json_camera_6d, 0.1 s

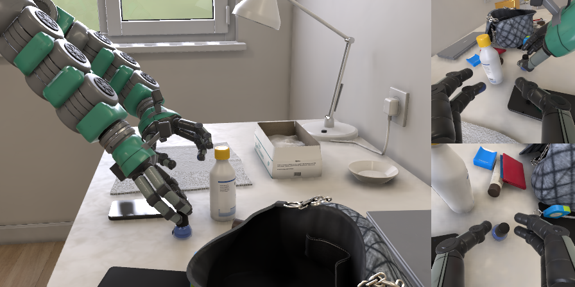R -58 109 768, 67 74 -2, -10 6 -99, 34, tips 0 -26 145, 12 25 146, -12 25 147. L -64 27 887, 48 59 -64, -88 35 -33, 55, tips 0 28 146, 12 -54 147, -12 -35 147. Camera 390, -2 -95 -30
{"right": {"position": [-0.058, 0.109, 0.768], "rotation": [0.732, -0.672, -0.112, -0.096, 0.062, -0.993], "gripper": 0.034, "thumb": [0.000, -0.026, 0.145], "index": [0.012, 0.025, 0.146], "middle": [-0.012, 0.025, 0.147]}, "left": {"position": [-0.064, 0.027, 0.887], "rotation": [-0.026, -0.725, -0.688, -0.876, 0.348, -0.334], "gripper": 0.055, "thumb": [0.000, 0.028, 0.146], "index": [0.012, -0.054, 0.147], "middle": [-0.012, -0.035, 0.147]}}

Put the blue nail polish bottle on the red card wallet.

{"right": {"position": [-0.057, 0.113, 0.769], "rotation": [0.731, -0.674, -0.106, -0.089, 0.061, -0.994], "gripper": 0.034, "thumb": [0.000, -0.026, 0.145], "index": [0.012, 0.026, 0.146], "middle": [-0.012, 0.025, 0.147]}, "left": {"position": [-0.064, 0.027, 0.887], "rotation": [-0.026, -0.725, -0.688, -0.876, 0.348, -0.334], "gripper": 0.055, "thumb": [0.000, 0.028, 0.145], "index": [0.012, -0.054, 0.147], "middle": [-0.012, -0.035, 0.147]}}
